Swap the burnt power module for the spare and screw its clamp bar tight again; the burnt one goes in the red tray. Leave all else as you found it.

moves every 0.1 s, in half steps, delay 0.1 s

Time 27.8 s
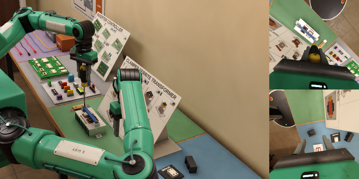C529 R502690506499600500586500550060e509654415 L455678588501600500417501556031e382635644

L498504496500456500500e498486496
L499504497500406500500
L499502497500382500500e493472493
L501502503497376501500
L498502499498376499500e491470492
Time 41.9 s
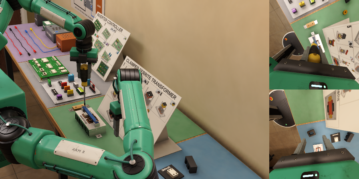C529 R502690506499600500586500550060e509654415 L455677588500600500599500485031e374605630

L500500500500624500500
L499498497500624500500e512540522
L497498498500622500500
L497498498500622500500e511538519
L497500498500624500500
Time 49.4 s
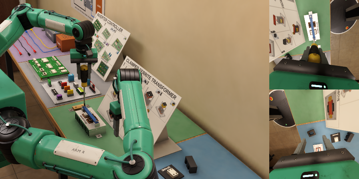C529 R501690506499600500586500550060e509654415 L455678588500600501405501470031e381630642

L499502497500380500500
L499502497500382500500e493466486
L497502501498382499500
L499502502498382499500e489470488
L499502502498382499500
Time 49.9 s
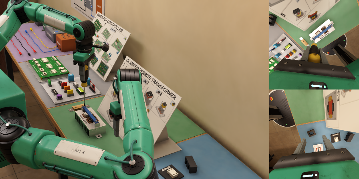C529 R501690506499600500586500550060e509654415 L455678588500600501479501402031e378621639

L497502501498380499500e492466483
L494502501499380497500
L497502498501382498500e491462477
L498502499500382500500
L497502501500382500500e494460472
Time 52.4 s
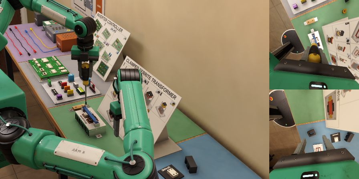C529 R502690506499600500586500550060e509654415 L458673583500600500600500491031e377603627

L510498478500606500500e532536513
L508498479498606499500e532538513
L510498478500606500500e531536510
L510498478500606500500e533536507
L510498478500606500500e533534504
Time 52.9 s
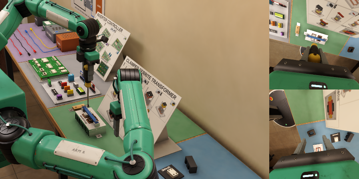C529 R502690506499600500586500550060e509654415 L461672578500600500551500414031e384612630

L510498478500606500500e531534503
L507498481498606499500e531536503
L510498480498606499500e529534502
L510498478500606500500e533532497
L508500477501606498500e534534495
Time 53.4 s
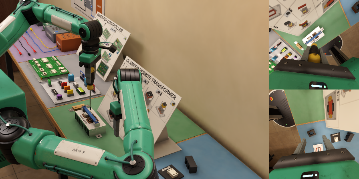C529 R502690506499600500586500550060e509654415 L464672572500600500459500409031e392621631

L506500475501606498500e531534496
L510500480498606499500e532532494
L510500478500606500500e531530492
L511500479500606500500e529530492
L508502477501608498500e530532491
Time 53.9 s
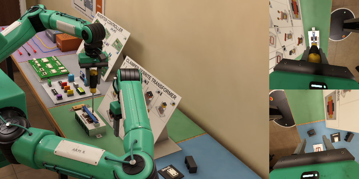C529 R502690506499600500586500550060e509654415 L467673567500600500402500480031e400629629

L507502481498606499500e527532491
L507504481498604499500e528532489
L508504484498596499500e525528490
L504506483501584498500e523526491
L500508488501560498500e516522494
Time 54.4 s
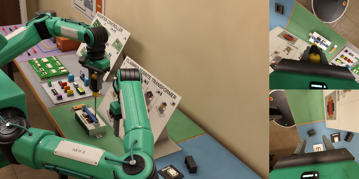C529 R502690506499600500586500550060e509654415 L470674561500600500425500566031e407636627

L499510494500538500500e508516498
L498506499500518500500
hold
L497498501500502500500
hold
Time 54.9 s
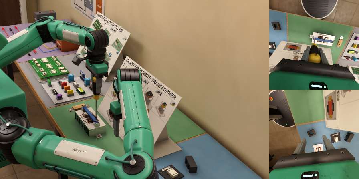C529 R502690506499600500586500550060e509654415 L471676560500600500450500586031e409639626

hold
L498504503
L497512508498498499500
L497516508
L497512505
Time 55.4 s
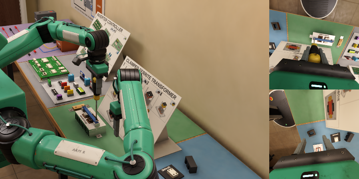C529 R502690506499600500586500550060e509654415 L471677560500600500450500587031e409640627

L497506501
hold
hold
hold
L498502499500452500500
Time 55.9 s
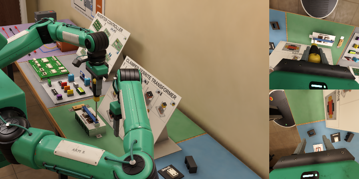C529 R501690506499600500586500550060e509654415 L471679561500600500450500586031e409641627

L498504499500406500500e495480497
L498504499500382500500
L498504499500380500500e490472496
L498504499500378500500
L498504499500378500500
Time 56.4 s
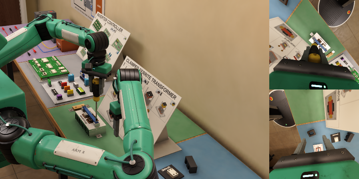C529 R501690506499600500586500550060e509654415 L471679561500600500408500540031e407636627

L498504499500378500500e492472495
L500504500500378500500
L496504502498380499500e488466492
L498504503498380499500
L499504502500378500500e490466489
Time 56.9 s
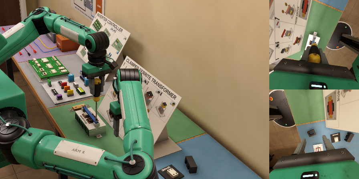C529 R501690506499600500586500550060e509654415 L471679561500600500428500430031e405627625

L499504502499378502500
L497504501500378500500e489462484
L497504501500378500500
L497504501500378500500e488458478
L497504501500380500500
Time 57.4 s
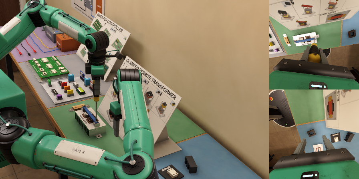C529 R501690506499600500586500550060e509654415 L471679561500600500527500404031e401618622

L497504501500380500500e487458475
L496504500500378500500
L496504500500378500500e488456466
L498504499502378501500
L497504498502378501500e491456459
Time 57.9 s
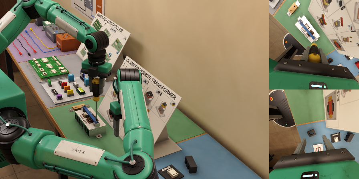C529 R501690506499600500586500550060e509654415 L471679561500600499597500478031e397606615

L496504500500386500500
L496504500501426498500
hold
L497504501500494500500
hold
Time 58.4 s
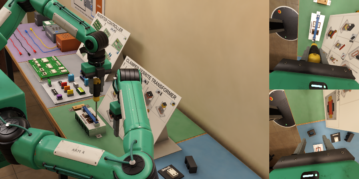C529 R501690506499600500586500550060e509654415 L471679561500600500586500550031e395598608

hold
L496498500
L497492498500508500500e501498498
L497492498500550500500e506514513
L498494499500594500500e513536532
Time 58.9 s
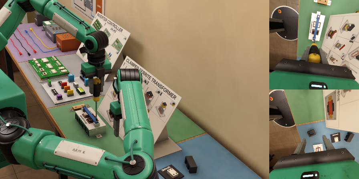C529 R502690506499600500586500550060e509654415 L471679561500600500586500550031e395598608

L497500501500618500500
L498500503498622499500e519552541
L498498503498622499500
L498496499500624500500e518548528
L500498500500624500500
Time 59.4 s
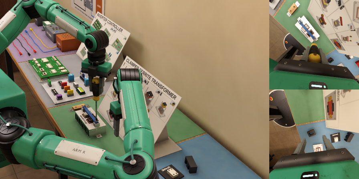C529 R502690506499600500586500550060e509654415 L471678561500600499590499456031e398609617

L501500498500624500500e518544521
L499500502498622499500
L494498498501622498500
L494498498501622498500e514542516
L497498498501624498500
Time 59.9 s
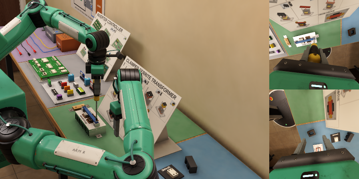C529 R502690506499600500586500550060e509654415 L471678561500600500501500400031e402621623

L500498500500624500500e514538511
L498498499500624500500
L497498501498624499500e513536509
L496500502498622499500
L496498500501622498500e511532505
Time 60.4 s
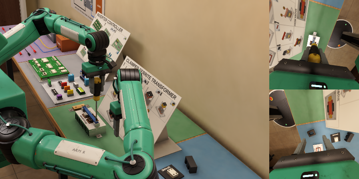C529 R502690506499600500586500550060e509654415 L471678561500600500411500455031e406630626

L497498498501624498500
L495498497501624498500e511528502
L497500501500624500500
L497498505498624499500
L497500505498614499500e507528504
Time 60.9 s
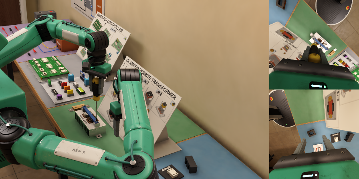C529 R502690506499600500586500550060e509654415 L471678561500600500419500559031e408638627

L497504501500574500500
L497506498501522498500
L496504500501456498500
L497502501500406500500
L499502502499380502500e496478495
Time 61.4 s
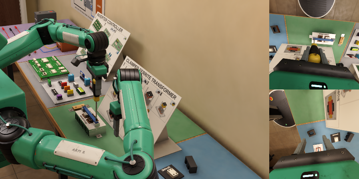C529 R501690506499600500586500550060e509654415 L471679561501600500451500587031e409642628

L499502502499374502500
L499502497502374501500e492468495
L499502497502374501500
L496502500500374500500e490466494
L497502501500376500500
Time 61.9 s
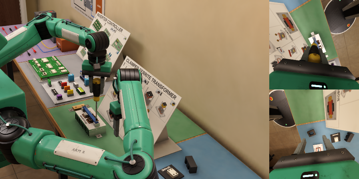C529 R501690506499600500586500550060e509654415 L471679561500600500400500498031e407635626

L497502501500376500500e490468494
L499502502499376502500
L497502498500374500500e488464490
L496502500500374500500
L496502500500374500500e488460485
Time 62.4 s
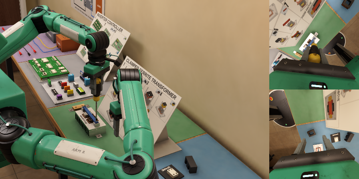C529 R502690506499600500586500550060e509654415 L471679561500600500457500410031e404626625

L499502502499376502500
L497502501499376502500e489460481
L496502500500376500500
L496502500500376500500e486456477
L494502498500376500500
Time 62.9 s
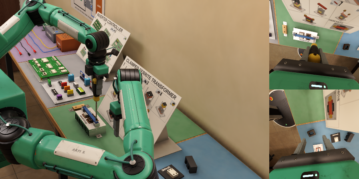C529 R502690506499600500586501550060e509654415 L471678561500600500562500421031e400615620

L494502498500376500500e489456469
L495502497500376500500
L497502498499376502500e490456460
L498502499499384502500
L495502497500424500500
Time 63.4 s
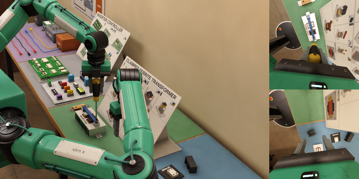C529 R501690506499600500586500550060e509654415 L471678561501600500598499519031e396603612

L496502500500470500500
hold
hold
L496498500
L497492498500508500500
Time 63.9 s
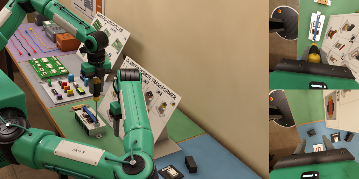C529 R502690506499600500586500550060e509654415 L471678561500600500586500551031e395599609

L497492498500550500500e507518514
L496494500500594500500e514536530
L499498502500618500500
L499498502500622500500e520550536
L499500502500624500500
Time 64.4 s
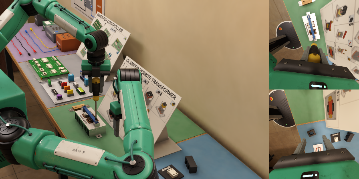C529 R502690506499600500586500550060e509654415 L471678560500600500600500498031e397605614

L498498503498624499500e516546527
L498498499500624500500
L499496497500622500500
L498500499500622500500e519546519
L498500503498622499500
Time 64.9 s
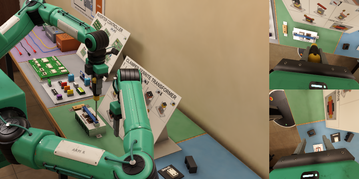C529 R501690506499600500586500550060e509654415 L471678560500600500543500410031e401617621

L494498501499624497500e512540515
L497498498501624498500
L497498498501624498500e517536506
L498498499500622500500
L497498501500622500500e515536507
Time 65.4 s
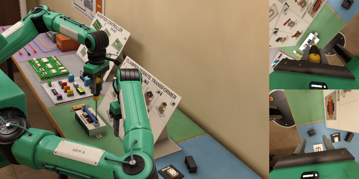C529 R501690506499600500586500550060e509654415 L471678561501600500448500415031e405628625

L498500499500624500500
L496498500499624497500e511532505
L496498502498624499500
L496498500501622498500e510530504
L496498500501624498500
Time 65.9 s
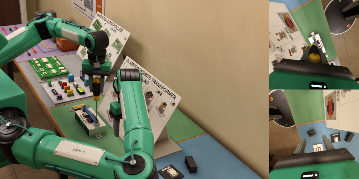C529 R502690506499600500586500550060e509654415 L471678561500600500400500508031e407637627

L496498500501624498500e509528501
L496500502498614499500
L497504501500574500500
L499506502500522500500
L497504501500456500500e498490499
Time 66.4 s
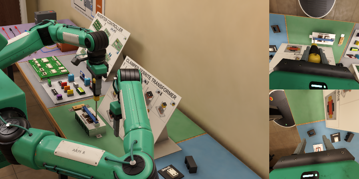C529 R502690506499600500586500550060e509654415 L471678561500600500460500592031e410644627

L497504501500406500500
L497502501500382500500e492472497
L497502498500376500500
L497502498500374500500
L499502502499376502500e494472494
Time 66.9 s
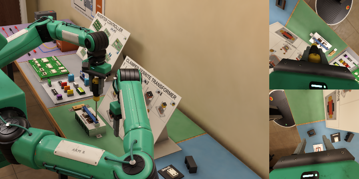C529 R501690506499600500586500550060e509654415 L471678561501600500408501540031e408638627

L500502500499376502500
L499502502499376502500e491466492
L496502500500376500500
L497502501500376500500
L496502500500376500500e492468490
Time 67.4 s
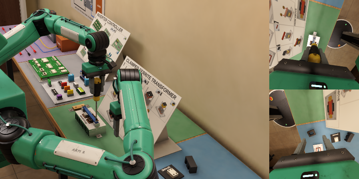C529 R501690506499600500586500550060e509654415 L471678561500600500423500436031e405630626

L497502501499376502500
L496502500500376500500e490462486
L496502500500376500500
L496502500500376500500e490458479
L497502501499378502500
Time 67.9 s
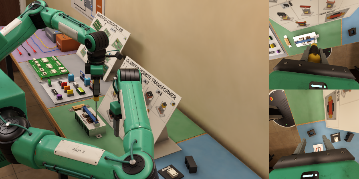C529 R501690506499600500586500550060e509654415 L471678561501600500523500403031e402621623

L497502501499378502500e490458475
L497502501499376502500
L494502498500376500500e489456469
L496502495502376501500
L496502495502378501500e489454462
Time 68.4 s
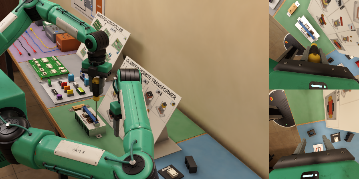C529 R501690506499600500586500550060e509654415 L471678561500600499597499476031e398609617

L496502500499386502500
L493502500498426499500
L496502500500470500500
L497502498
hold
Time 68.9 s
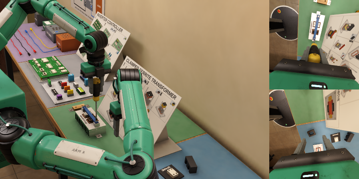C529 R501690506499600500586500550060e509654415 L471678560501600500586499551031e395601611

hold
L496498500
L498492499499510502500
L500492500499550502500e507516514
L496496502498594499500e512534529
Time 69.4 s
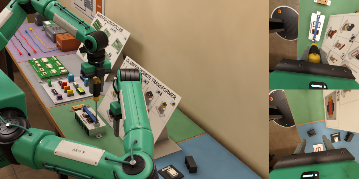C529 R502690506499600500586500550060e509654415 L471678560500600500587500549031e396601611

L496498502498618499500
L497498501500622500500e519552533
L498498499501622498500
L497498501499624497500e517546525
L498498499500624500500
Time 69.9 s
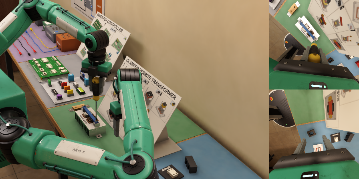C529 R502690506499600500586501550060e509654415 L471678561500600500590500456031e399612618

L499498502500624500500e517544518
L500500500500622500500
L500498500500622500500e515540514
L497498498501624498500
L494498501499624497500e513540513
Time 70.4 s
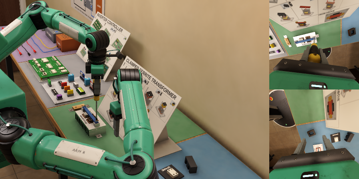C529 R502690506499600500586500550060e509654415 L471678561500600500501500400031e403623623

L496498502498624499500
L498498499500622500500e515536507
L497500498501624498500
L495498497501624498500e512530503
L497498501500622500500
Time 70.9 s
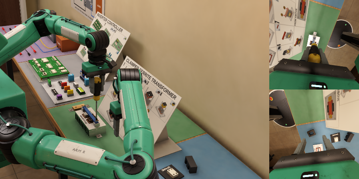C529 R502690506499600500586500550060e509654415 L471678561500600500411500454031e406632626

L498496499500622500500
L498500503498624499500e510530504
L494500501499624497500
L494498501499624497500
L496498500501616498500e507518500
